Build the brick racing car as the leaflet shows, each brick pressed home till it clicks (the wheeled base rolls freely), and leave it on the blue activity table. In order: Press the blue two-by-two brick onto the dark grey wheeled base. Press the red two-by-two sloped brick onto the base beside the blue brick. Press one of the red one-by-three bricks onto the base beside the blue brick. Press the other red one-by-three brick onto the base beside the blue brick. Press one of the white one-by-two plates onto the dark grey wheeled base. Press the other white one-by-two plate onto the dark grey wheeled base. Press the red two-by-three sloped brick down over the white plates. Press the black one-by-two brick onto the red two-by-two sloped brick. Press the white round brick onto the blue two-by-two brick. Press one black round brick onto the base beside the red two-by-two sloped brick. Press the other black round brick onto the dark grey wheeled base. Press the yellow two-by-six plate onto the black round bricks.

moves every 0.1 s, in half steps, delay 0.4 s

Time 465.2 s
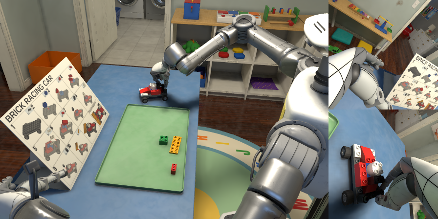C534 R503663542525593528415507552003t516536635i517565636m506547580r489543571e594596550 L433618352503540592596474508103t509510633i525388635m506387635r489387631e517654297

Rt501509498m500500497r500500497
Rt501509498m500500497r500500497
Rt501509498m500500497r500501497
R504502502500500507500t501511497i502489497m500500497r500501497
R508506501500500520500t501511496i502489496m500500497r500501497
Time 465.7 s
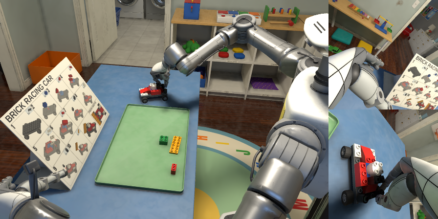C534 R503663542525593528415507552003t516537634i517564635m507547575r489543566e594596550 L433618352503540592596474508103t509510633i525388635m506387635r489387631e517654297

R511508502498500521500t501511497m500500497
R508510501499498513500t501511497i501489496m500500497r500501498
R504512499t501511497m500501497
hold
R503508500t501511497r500501499
